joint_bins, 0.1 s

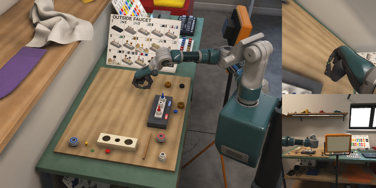R joints 77 54 -74 100 -115 65 -149, 608 -182 94, -1 -2 -100, 96 29 -1, 2, tips 17 33 106, 18 57 108, 7 43 72, -10 40 64, -22 39 58. Torso joints 682. Base. Camera -155 1036 1152, 43 -67 -60, -85 -53 0

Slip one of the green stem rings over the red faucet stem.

128 131 129 141 131 129 126 4 128 128 128 128 128 128 128 128 128 128 128 128 128 128 128 128 128 128 128
